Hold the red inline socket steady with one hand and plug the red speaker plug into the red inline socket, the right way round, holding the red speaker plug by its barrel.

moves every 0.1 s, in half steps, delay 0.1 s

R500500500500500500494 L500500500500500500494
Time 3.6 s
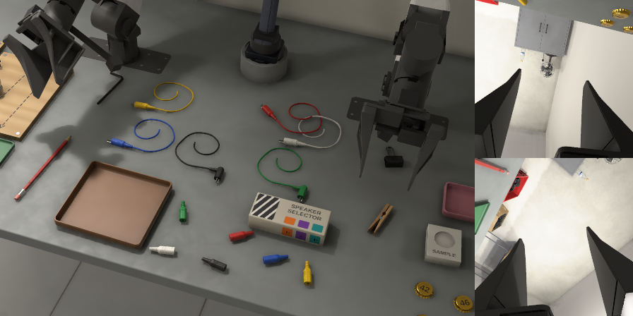C547 R423704476474525407568436464075 L565707429468543415594503466075

L495502509506498501500
R500500500500500500494 L485506522515496504494
L475508538523494507500
R498500500500500500494 L469508549529492508494
R513502492504502497500 L464510556534490509500
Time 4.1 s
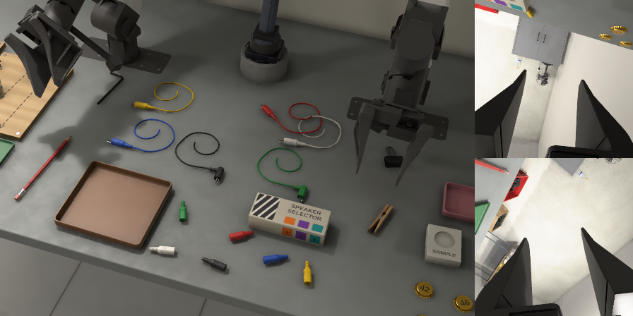C547 R423704476474525407568436464057 L561709436469553421595510470057

R538504480509504495493 L460510560538490509494
R566504464515508492500 L459512565540488510500
R586502451521512491494 L459514567540488510495
R599502443523514489500 L459514567540488510500
R601506443525516488494 L457514567542488510494
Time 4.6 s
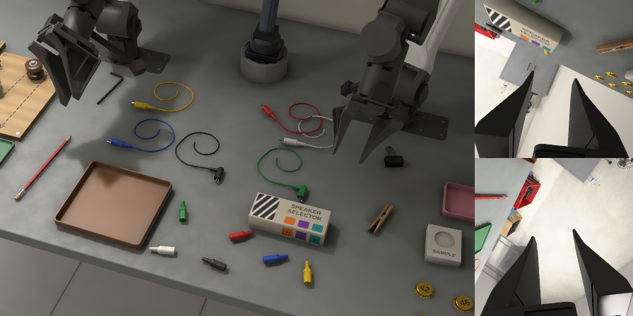C547 R439705467471539413561437451044 L551713451470574439595526484046

R601514443527516488500 L457512565542488510500
R603514445525514488494 L457512567542488510494
R603512443523514489500 L457512567540488510500
R605512442523514489494 L455514569540490510494
R605514442525514488500 L454514569540490510500
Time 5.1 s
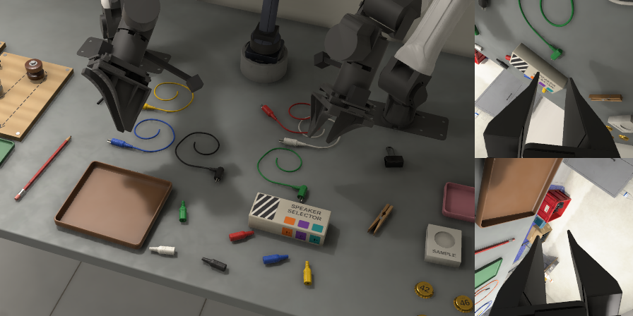C547 R463708454467560427548444433026 L541716467468588464593536503028

R605516442525514488500 L455512569542490510500
R603520443523514489500 L455510567542488510500
R603522445523512489500 L455508567542488510500
R601526447523512489500 L455508567540490512500
R603526445523512489497 L455510569540490512497
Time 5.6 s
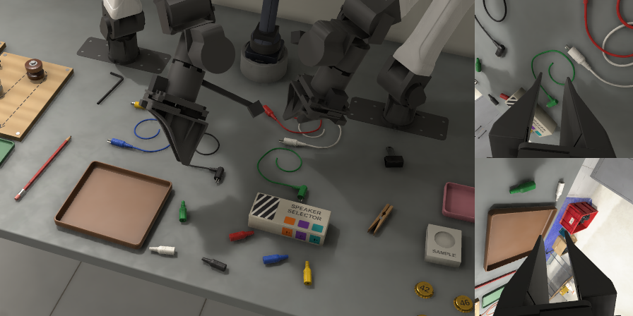C547 R487711440467575443535454419026 L531719483462592492589539524028

R603532445521510491500 L459512565538490509500
R601540445519508491500 L464512556533492507500
R582546456513506494500 L472510544527492506500
R554544470 L479508537523494505500
R528532486 L486506526515496504500
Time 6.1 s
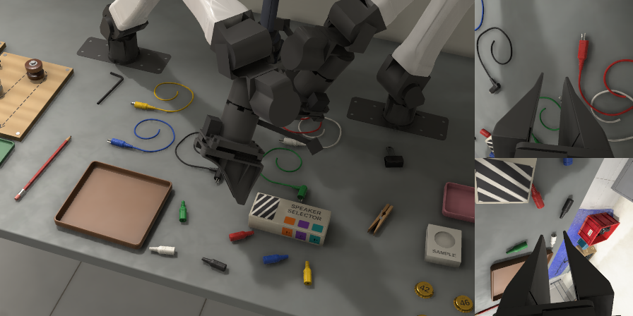C547 R507719428468583455527462412023 L523721496456589513584536540025

R513518492
hold
hold
R506506499
R499516494502500502500
R495530491507498505500
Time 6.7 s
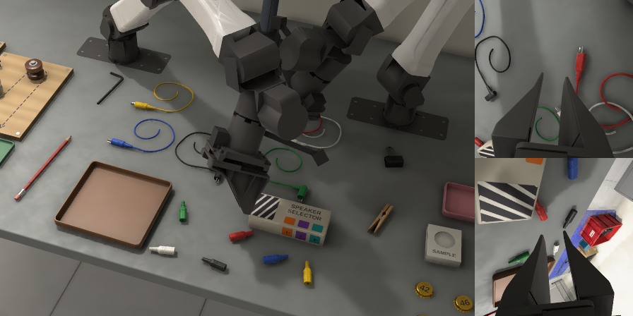C547 R507721427467583455527462411023 L523721497455588514584536542025

R490542489509498509500
R484548488511498508500
R482548488511500508500
R484544488509500507500
R489534492507500505500
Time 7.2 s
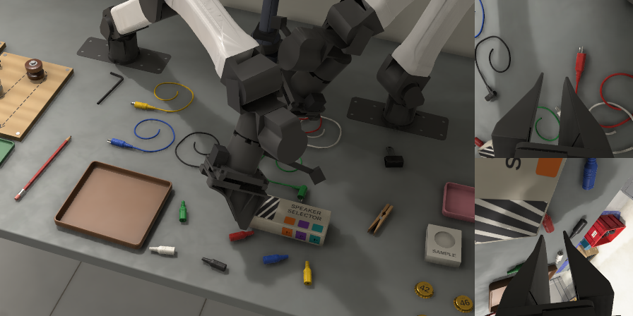C547 R505730425463584461530471409023 L523721497455588514584536542025

R493524495505498503500
R495518497
R495514497502500502497
R495516497
R495518497502500502496
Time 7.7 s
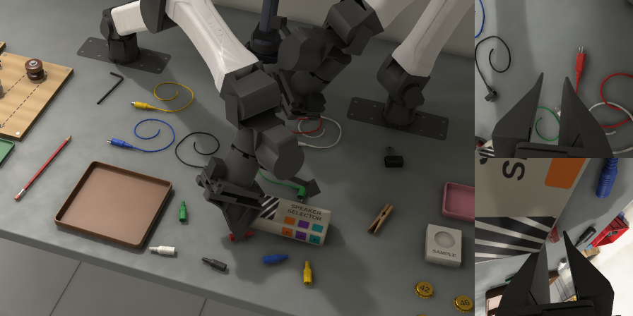C547 R504734424461585463531474409020 L523721497455588514584536542025

R493518497
R493518497502500502500
hold
R493518497502502502483
hold
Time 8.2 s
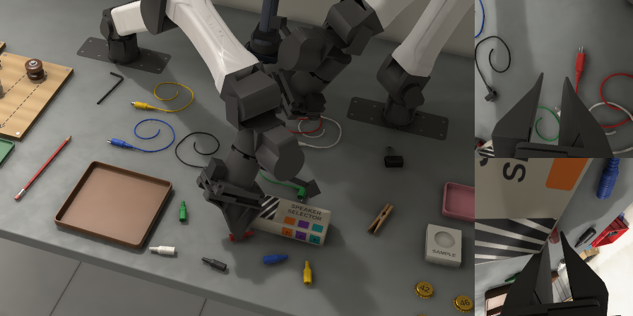C547 R504734424461585463532475409012 L523721497455588514584536542025

R493516497
R496500499
R496484503502502500500
R496466503
R496462503
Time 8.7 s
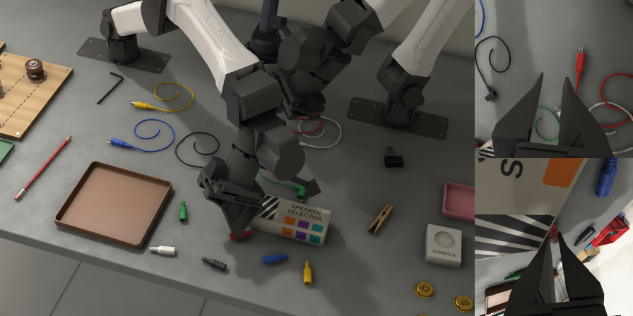C547 R505732425461585464532476408012 L523721497455588514584536542025

R498466498
R501478494495500497500
R501486494
hold
R496502501 L501502504504500499500
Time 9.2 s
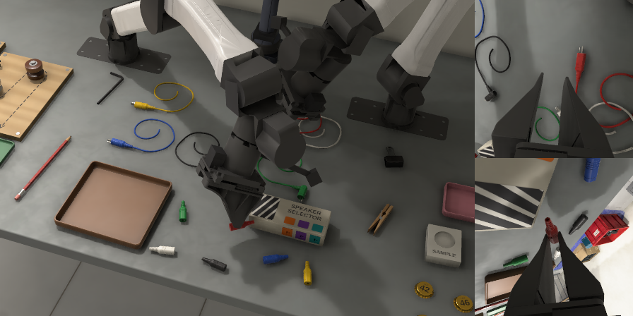C547 R504727425461585463532475409012 L523721497455588514584536542025

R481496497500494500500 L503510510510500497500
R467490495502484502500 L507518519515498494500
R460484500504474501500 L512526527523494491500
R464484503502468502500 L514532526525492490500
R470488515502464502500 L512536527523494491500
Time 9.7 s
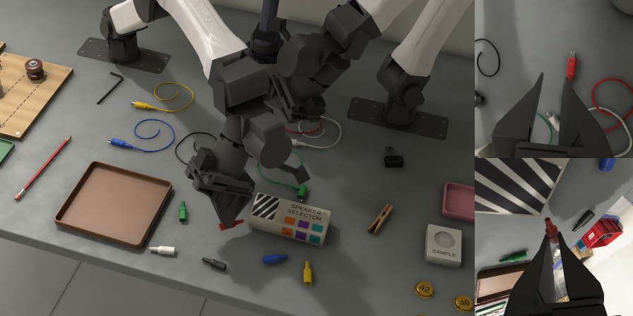C547 R499725424466585460542475413012 L524725500459588523584527547025

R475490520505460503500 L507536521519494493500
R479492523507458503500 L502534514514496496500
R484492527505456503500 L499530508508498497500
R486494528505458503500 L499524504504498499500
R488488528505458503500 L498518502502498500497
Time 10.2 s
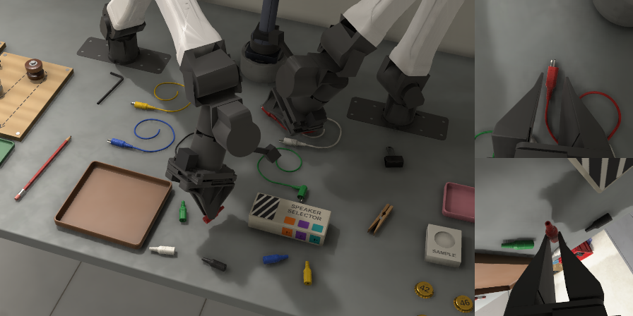C547 R494724428479585453569479431012 L525732504462587532584518552025

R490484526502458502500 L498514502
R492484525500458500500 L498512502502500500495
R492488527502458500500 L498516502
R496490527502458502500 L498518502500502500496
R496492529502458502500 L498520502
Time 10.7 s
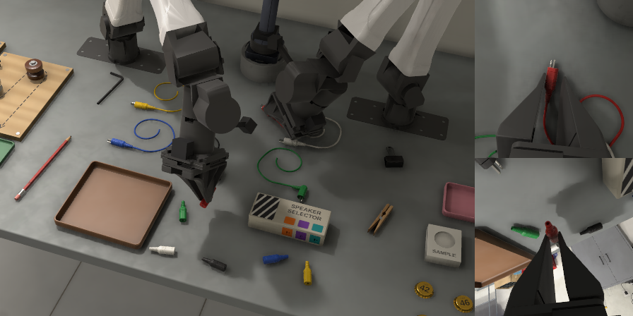C547 R492723435494587451589482458012 L525734504461586533583518553016

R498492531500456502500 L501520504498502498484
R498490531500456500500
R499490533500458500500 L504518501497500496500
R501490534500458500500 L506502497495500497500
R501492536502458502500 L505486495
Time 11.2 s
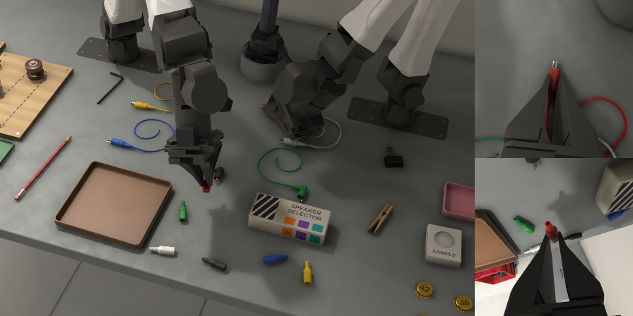C547 R492722443510588453598484491012 L524734504460585533583518553011

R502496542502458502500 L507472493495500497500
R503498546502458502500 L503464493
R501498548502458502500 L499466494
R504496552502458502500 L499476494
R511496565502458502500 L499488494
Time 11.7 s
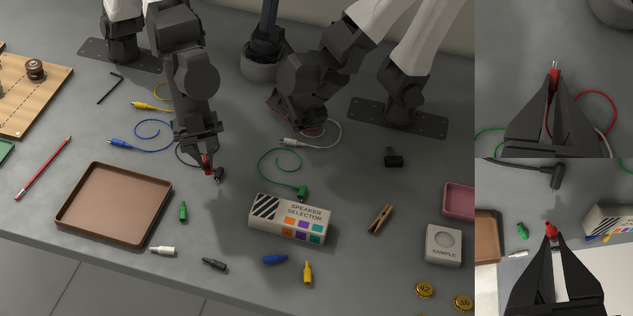C547 R493722453524589461596485525012 L526728504461586532583518552011

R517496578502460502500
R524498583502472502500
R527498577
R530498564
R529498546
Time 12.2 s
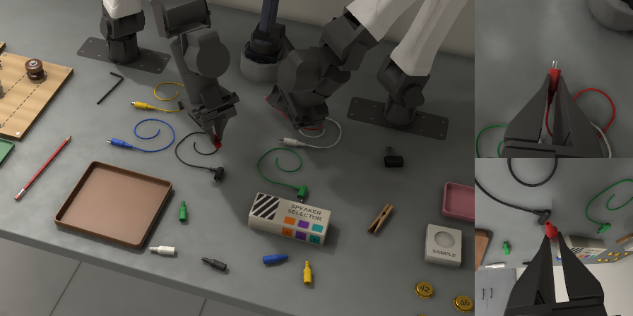C547 R498721470531590469588486545012 L526727504462587532583518552011

R520500525
R510500511500500500500
hold
hold
L502492486495496507500
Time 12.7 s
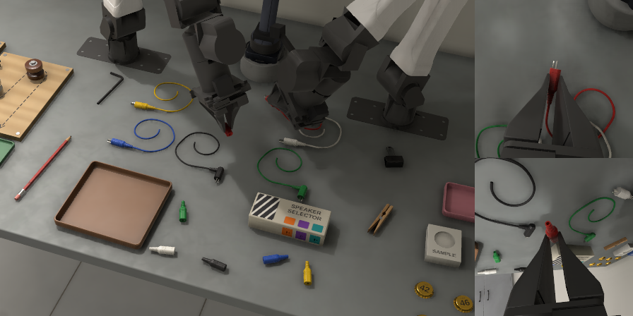C547 R501722475531590469588485545012 L526727504462587532583518552011

R501498504 L502486475492492513500
R506498515500496498500 L507486467489486520500
R513496531500490498500 L511490462489484522500
R521498547499484496500 L512494458489484524500
R528498556499482494500 L512496456488484526500
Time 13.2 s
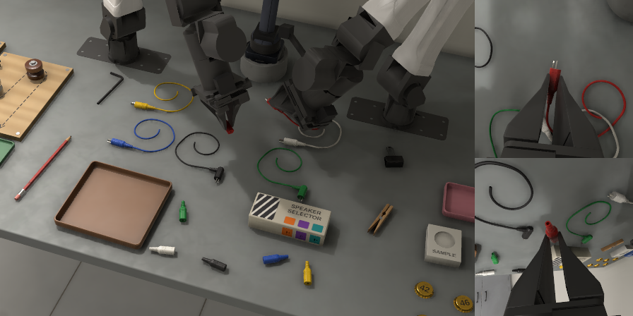C547 R502721478533590471586485549012 L527724497448582522575532558012

R533502562499480494500 L512498456488482528500
R535502562497478494500 L510498460488484526500
R541506559499478494500 L508498469491488522500
R542506552499480494500 L507498477494492515500
R539506533499484496500 L504500487497496508500
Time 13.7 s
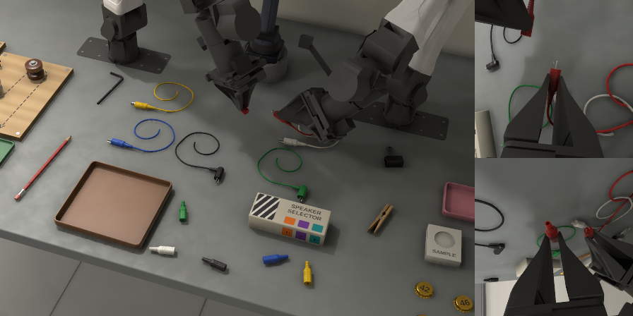C547 R510722492541588476575481563012 L529724487431572507559551563011

R530504514499490496500
R519504503
hold
hold
hold
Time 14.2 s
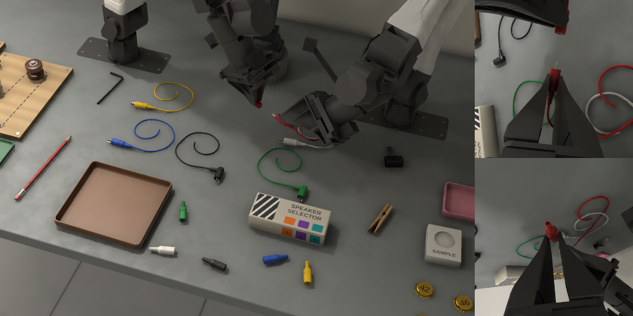C547 R515723495544587479571480567012 L529724486429570506557552563011

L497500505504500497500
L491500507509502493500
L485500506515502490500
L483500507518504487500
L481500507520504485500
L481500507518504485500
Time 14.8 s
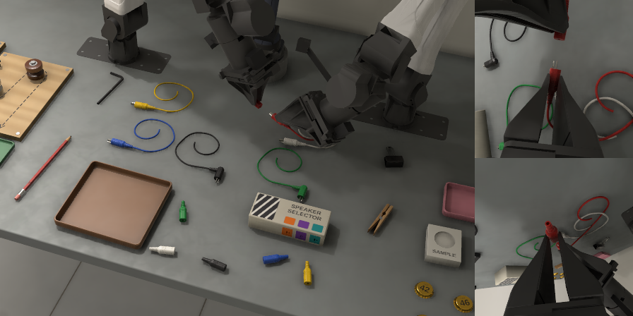C547 R515723495544587479571480567012 L527724488435575514562541567011

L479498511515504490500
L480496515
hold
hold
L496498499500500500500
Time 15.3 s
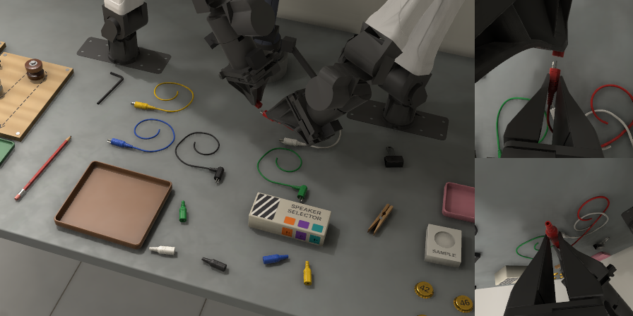C547 R515723495544587479571480567012 L523724491440577522566531569012

hold
hold
L498498498503502506500
L498498498506504511500
L500498502511506517500
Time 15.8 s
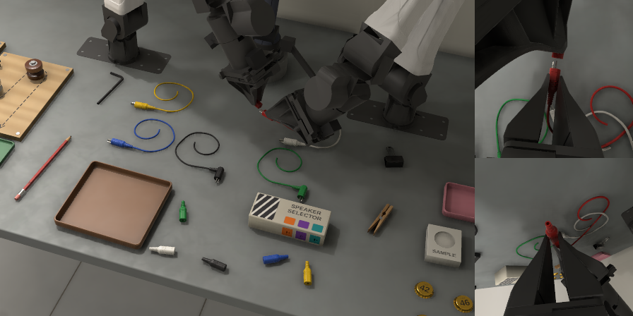C547 R515723495544587479571480567012 L523724490439576524566531568012

L503500504513506518500
L505502505511506517500
L503502504508506513500
L502500502
hold
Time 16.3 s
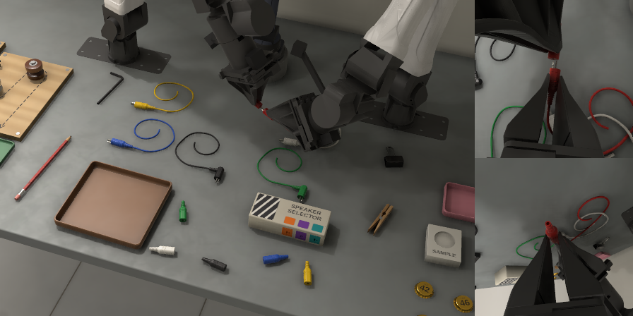C547 R515723495544587479571480567012 L524724491432566532565534568012

L500500500500500502500
hold
hold
L500498498503498504500
L499494496505496503500
L497494496505496503500
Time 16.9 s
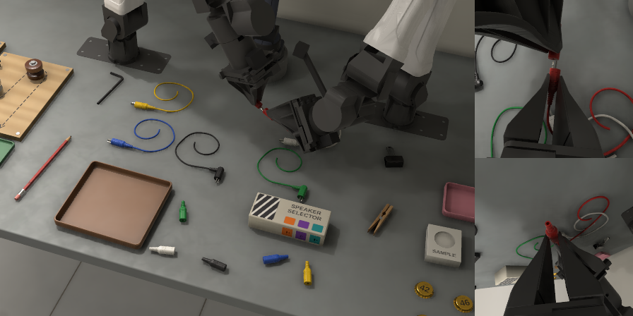C547 R515723495544587479571480567012 L523724491431565532564534569012

L497494496
L498496498502498502500
hold
hold
hold
L498492498496502501500
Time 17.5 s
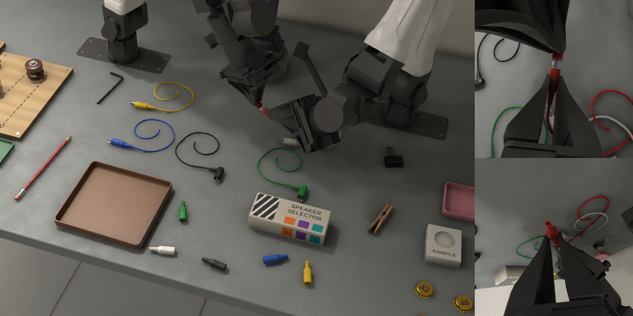C547 R515723495544587479571480567012 L523723490430564532563533570012

L494488499492504499500
L492488497492504499500
R506496497 L492492501
R513492490495500497500 L495494505498502502500
R520488485493500493500 L495492507501502504500
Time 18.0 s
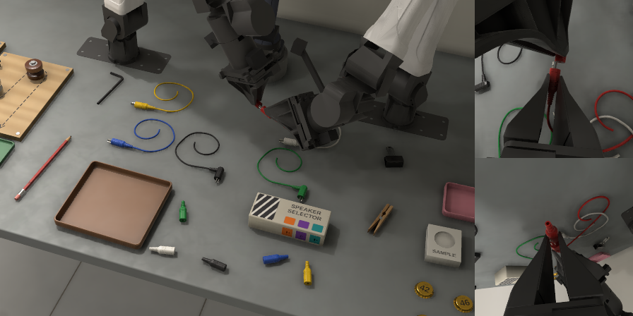C547 R515723495544587479571481567012 L522722490431566532565535568012

R525484474488500490500 L495490509503504506500
R530480469486500488500 L494488511
R532478467486500486500 L494488511503506506500
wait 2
R534476467484500486500 L496492515505506505500
R533474463 L501496518507506503500
R532472459482502484500 L503498522
R534470459 L505500523508506501500
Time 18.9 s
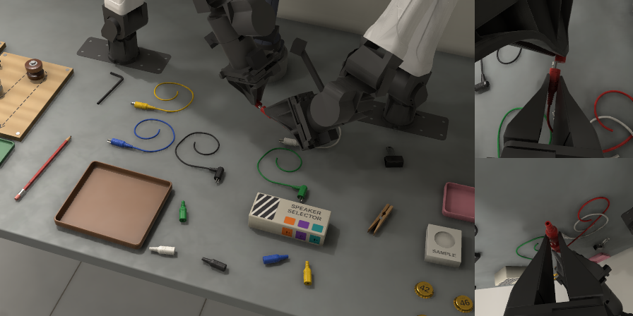C547 R515723495544587479572481567012 L522722491432566532565535568012

R534468457 L506500525
R536468456479502483500 L506498525
L503496524508506503500
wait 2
R545462447477502479500 L497488523509508507500
R554454438470504474500 L490478528512510512500
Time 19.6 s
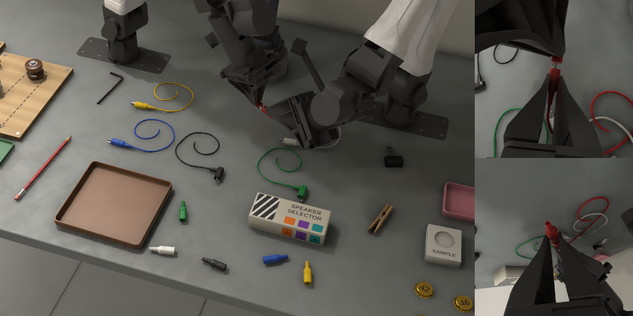C547 R515723495544587478572481567012 L523723492432566532565534568012

R565440422463504469500 L489470534512512516500
R579422404456504460500 L488462542515516520500
R595404387447504453500 L487456548517520522500
R608386369438506446500 L486448555518522526500
R620366355431508439500 L485440561520526529500
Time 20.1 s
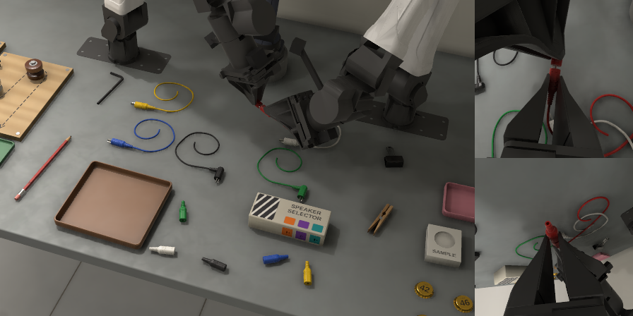C547 R515723494544587478572481567012 L522723493432565533565533569012

R627350346424508434500 L485436563521530533500
R627346342421508433500 L485434563
hold
R628346340
hold
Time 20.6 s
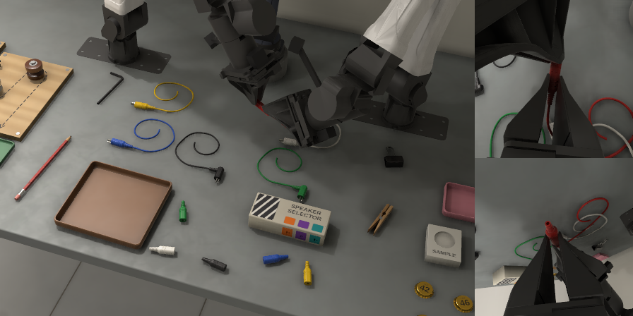C547 R516723495545587478572480567012 L522723494432565533565533569012

R627348342423508432500 L486432557
R618362353429508440500 L485438553521526531500
R608378365435506445500 L486444544518524528500
R596396379444506451500 L488450540516522524500
R586412395451506457500 L489456536513518522500
R574426408458504464500 L490464530511514519500
R562440424465504471500 L492468525511512517500
R550454438472504476500 L493476519508510513500
R538468454479504483500 L494480515505508509500
R526478468486502488500 L495486509503506508500
R513488480493502493500 L499492504501504504500
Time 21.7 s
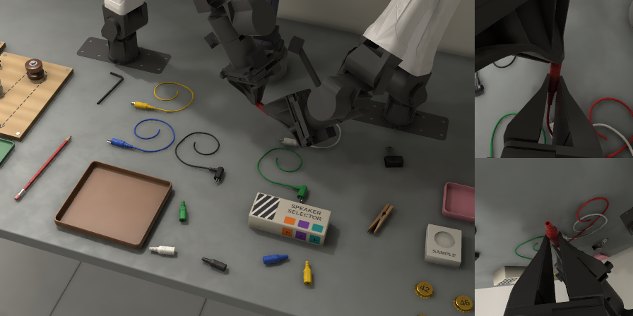C547 R515723495544587479571481567012 L522723493431565532564534569012

R501496496500502500500 L500498500500500502500
R491504509505502505500 L502502498498498498500
R483510519509502507500 L501506496
R477514524512502510500 L503508492497498496500
R478514527
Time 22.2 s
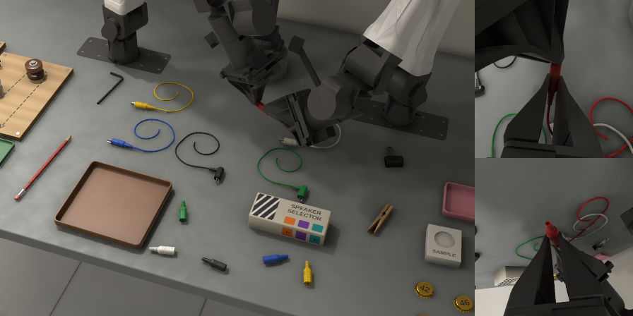C547 R515723496543588479571481567012 L521723493431566531564535569012

L503508493497496496500
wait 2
R490506512505502503500 L502502498500500498500
R502500498500502500500 L501498504500502500514
R504498497500500498500
hold
R502498500
L502498500
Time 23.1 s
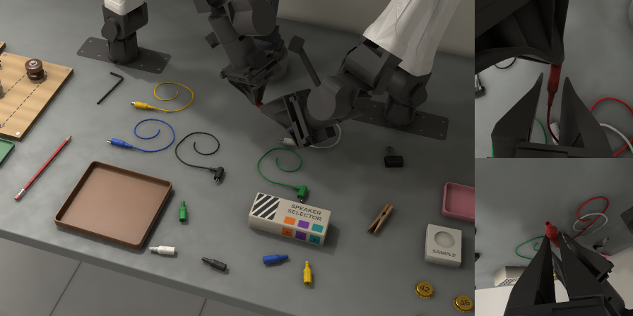C547 R515723495544587479572480567012 L521723493431565532564535568026

L512488496
L521476493
L530460485500500502500
R502500498498500498500 L536448481
R501504504497502494500 L538442480
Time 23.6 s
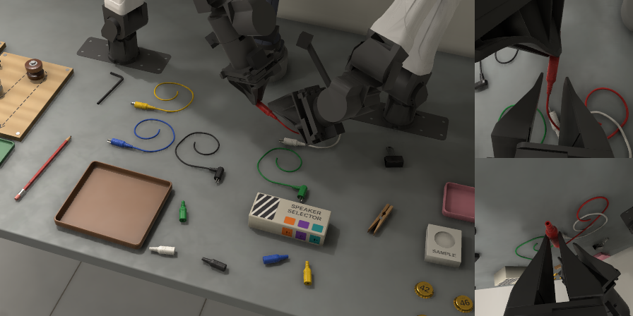C547 R515723495544587479571480567012 L527717491432566532565534568026

R497510510494506489500 L540438482
R497522519491508483500 L540436484
R499532524491508481500 L538438482
R499534522494506485500 L528448486
R500530514 L519462491
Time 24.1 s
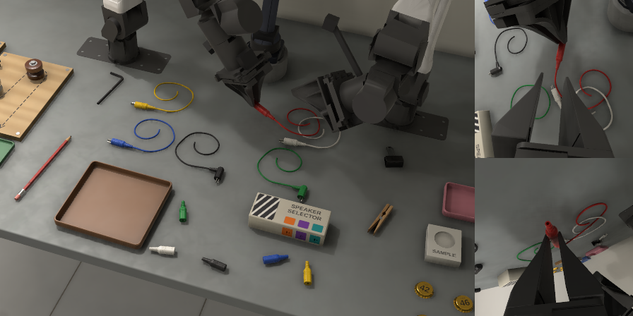C547 R515729499552581472572475564012 L536704486431566532564534568026

R499522506 L510478497
R500516502 L504488497
R500516502
R500516502
R498516502
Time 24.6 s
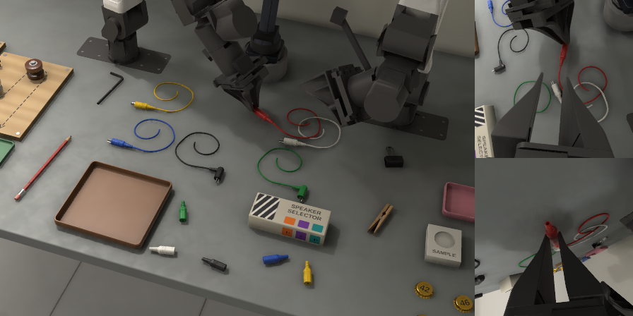C547 R515733500553580471572475564012 L537702486432566532565534568026

R498516502
R500514502
R500514500
hold
hold
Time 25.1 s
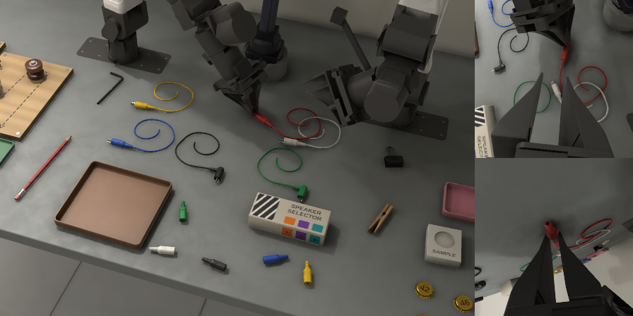C547 R515735499554579471572475564012 L537702486432566532565534568026

hold
R496512503
R496516503
R497518505
R495522505
hold
R491520505503500506512
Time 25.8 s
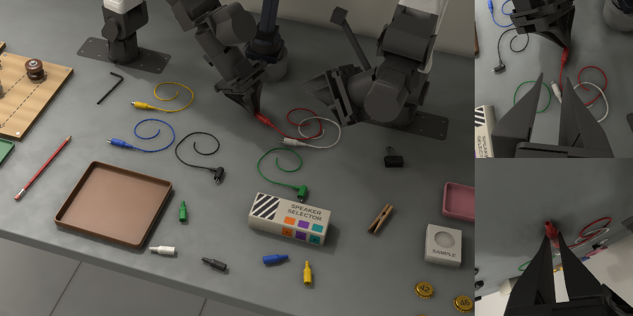C547 R516735499555578470572474565012 L537702486432566532565534568026

R491516505
R491512505
hold
R489510506
R486498504
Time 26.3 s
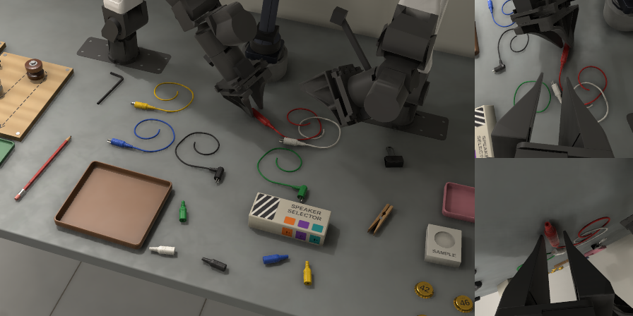C547 R516735499555578470571474565024 L537702486432566532565534568026

R482480503
R480454499
R480432489
R482422486
R482424488
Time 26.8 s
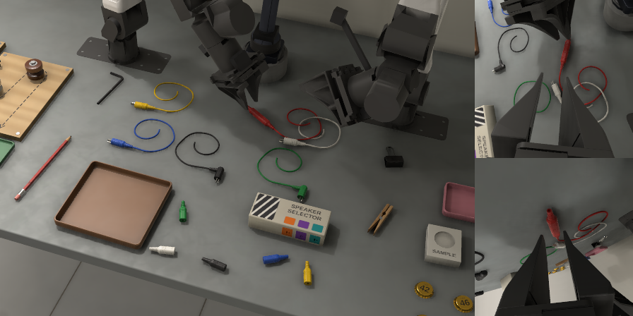C547 R512726499553580471572475565024 L537702486432566532565534568026

R485438494
R489454496
R494472499
hold
hold
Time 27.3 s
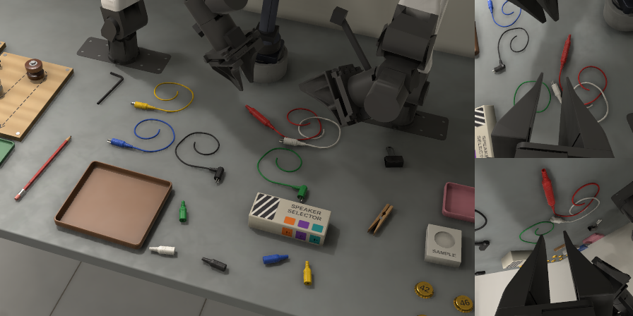C547 R509716498553580471572475564024 L537702486432566532565534568026

hold
hold
hold
hold
hold
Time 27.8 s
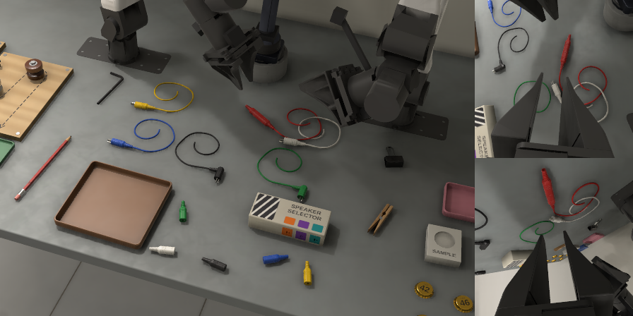C547 R509716498552580471572476564024 L537702486432566532565534568026

hold
hold
hold
hold
hold
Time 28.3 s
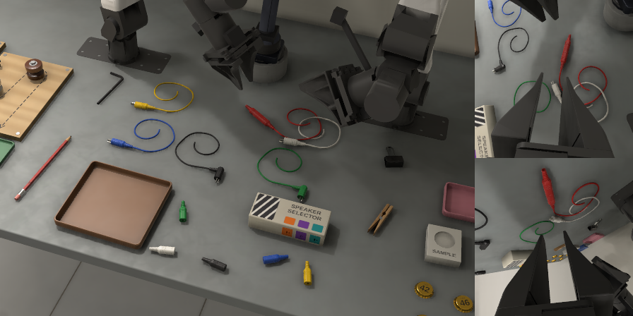C547 R509716498552580471572476564024 L537702486432566532565534568026

done
